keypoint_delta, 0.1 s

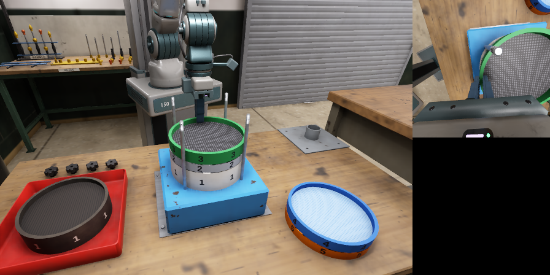R -18 264 576, 0 100 -2, 24 -1 -97, 7. Base. Camera 461, 0 50 87, 100 -1 0

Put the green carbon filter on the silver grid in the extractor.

R500500500495500522506500478 B500500500
